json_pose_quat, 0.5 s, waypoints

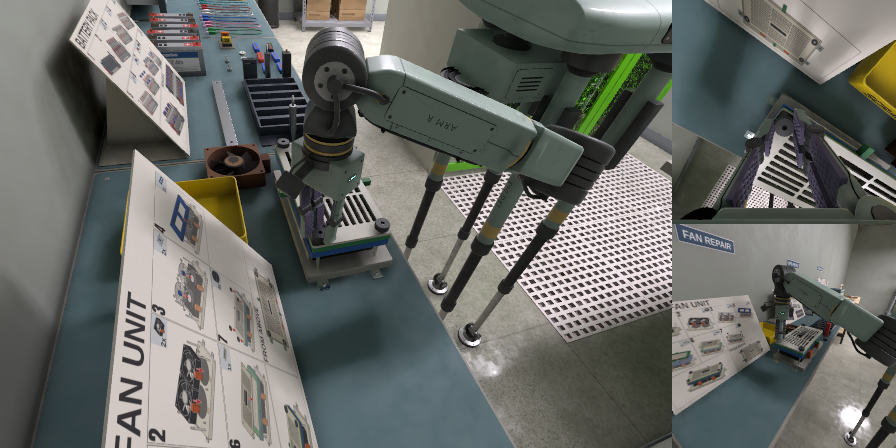R 631 256 118, -1 0 -100, 55 -84 -1, 24. Base. Camera 769 623 513, -29 -65 -70, -94 31 9
{"arm": {"position": [0.631, 0.256, 0.118], "rotation": [0.002, -0.958, -0.287, 0.002], "gripper": 0.024}, "base": [0.000, 0.000, 0.000]}

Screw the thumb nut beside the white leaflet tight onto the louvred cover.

{"arm": {"position": [0.634, 0.255, 0.118], "rotation": [-0.001, -0.948, 0.318, 0.000], "gripper": 0.019}}
